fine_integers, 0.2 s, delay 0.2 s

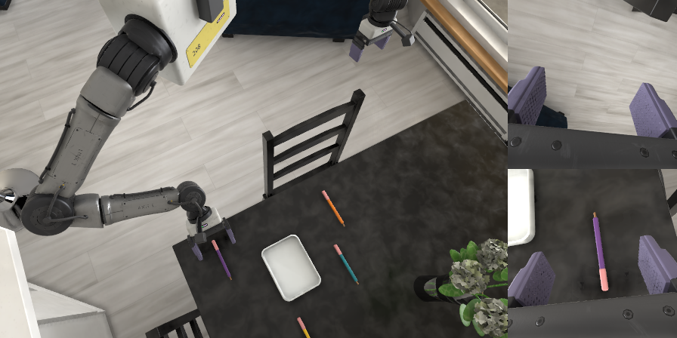R 341 -453 826, 65 -44 -62, -57 -82 -1, 94. L 475 278 987, 5 -12 -99, -48 -87 8, 94. Base. Camera 490 -503 1774, -16 31 -94, 88 48 1
34111,-45283,82612,25036,-7918,12125,9400,47487,27847,98652,29427,-7537,1210,9400,0,0,0

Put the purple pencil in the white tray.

33816,-45665,82623,24883,-7714,12263,9400,47474,27858,98644,29432,-7540,1204,9400,-2,1,0
